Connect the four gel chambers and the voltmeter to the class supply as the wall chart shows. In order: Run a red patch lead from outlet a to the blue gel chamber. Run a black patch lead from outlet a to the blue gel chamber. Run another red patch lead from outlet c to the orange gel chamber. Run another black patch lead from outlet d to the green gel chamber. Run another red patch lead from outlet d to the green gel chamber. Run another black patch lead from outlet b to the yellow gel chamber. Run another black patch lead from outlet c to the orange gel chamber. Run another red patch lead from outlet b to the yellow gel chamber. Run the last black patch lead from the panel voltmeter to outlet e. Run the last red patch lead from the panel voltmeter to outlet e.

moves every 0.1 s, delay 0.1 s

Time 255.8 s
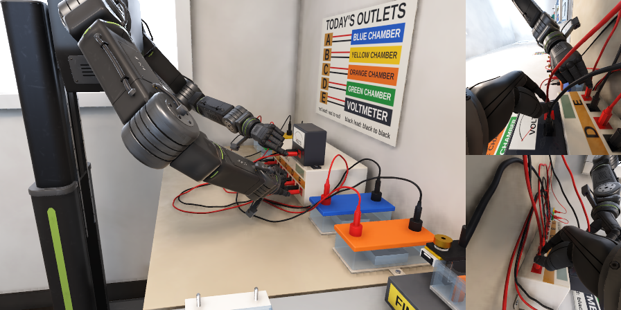C518 R537594459576555536467484593000t516534604i513548605m505536557r492534551l482534546e472532376 L536570472582553479502534594000t516469604i514453605m506464557r492466550l482466546e456540559

R514500502 L514500503t498488496i502514495m500500498r500499498
R516500502m500501498r500501498l500500498 L515500503t498488495m500499498l500499499
R515501502 Li503514494l500499499
Lt496492497i502511496r500499499
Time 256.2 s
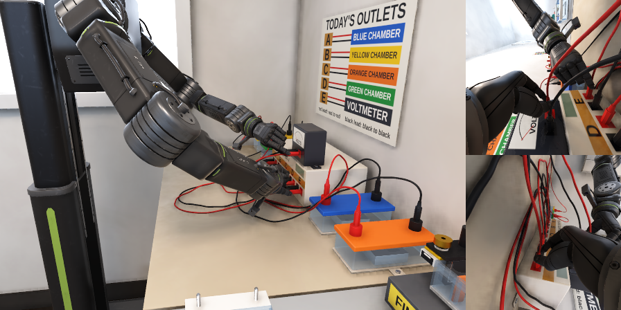C518 R539594459576555536467484593000t518535603i515549605m505537554r492534549l482534544e474532377 L538569471582553478503534594000t518468603i514453605m505463554r492465548l482466544e458539559

Lt495495499i501507498m500500501r500499500
Ri501483493r499501499l500501500 L510502503t495494498i500508497r500500501l500500501
hold
Lt495496499i501506498m500500502l500500502
R509502501 L508502502r500501502
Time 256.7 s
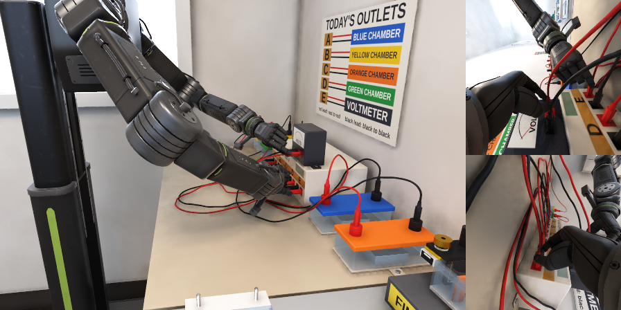C518 R539594459575555536467484593000t518535603i516549605m505537553r491536547l482535543e474531377 L539569472582553478503534594000t519468603i514453605m505463554r492465549l482465544e459538559

R505502501 L504502502
R501501500 L500502501i500506498m500501502l501501501
R497501499 L497502501
R496501499 L495501501
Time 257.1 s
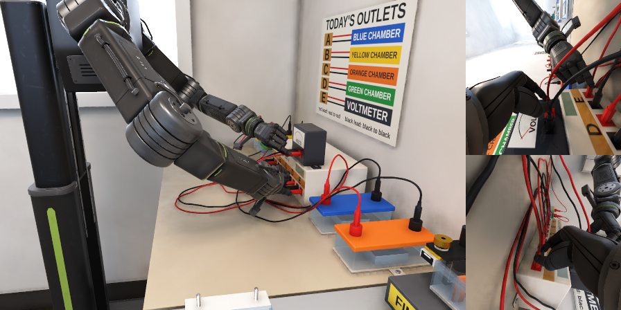C518 R539594459576555536467484593000t517535603i515549605m505537553r491536547l482535543e473532377 L538569472582553479502534594000t518468604i514453605m505463557r492465550l482466546e458539559

Lt497494498i501509497
Lt498492497i502510496m500499499r499499499l500500499
Lt498491497i502512496m500499498
Lt498490496i502513495l500499499
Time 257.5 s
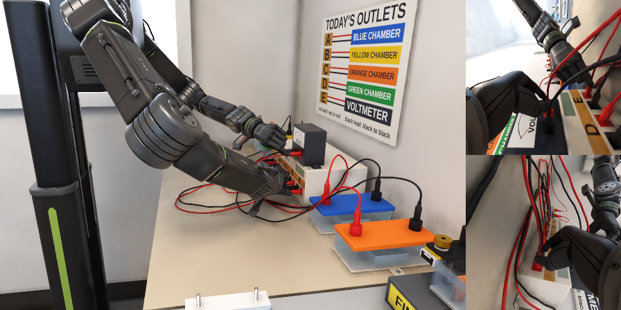C518 R538594459576555535468484593000t516535603i515549605m505537553r491536547l482535543e472532376 L538570472582553479502534594000t516468604i513452605m506463557r492465550l482466545e456540559

Lt498489496i502514495m500500498r500500499l500499499
Rt500510496i501487495 L498499500t499488495r500500499
Rt500503499i500496499 Lt498493497i501508496m500500501r500500501l500500501
Rt500499500i500501500 Lt498503500i500498499
Rt500499500i500501500 Lt497510501i499490500m500501506r500501506l500501503
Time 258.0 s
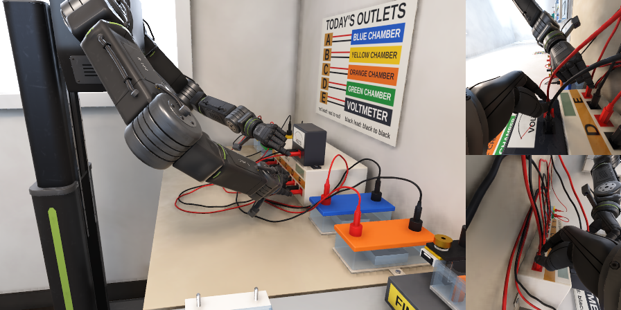C518 R538594459576555535468484593000t516534604i515550606m505537553r491536547l482535543e472532376 L538570472582553479502534594000t515468604i513453605m506463555r491465549l482465544e456540559

Rt500498500i500501500 Lt497511501i499489501m500500504
Rt500498500i500502500 Lt498512501m500499503
Rt499493500i500505499m500500501r500499501l500499501 Lt498511500i500497500m500500502l500500501
Rt498491500i499507499m500499505l500500502 Lt498511501m500500502l500500501
